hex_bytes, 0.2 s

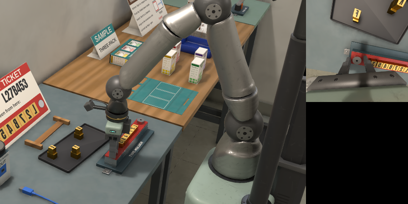R -28 944 1301, 0 100 0, 10 0 99, 40. Camera 1006, 5 50 86, 99 -10 0

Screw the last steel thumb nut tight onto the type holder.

7FF8027D3800800800A3F
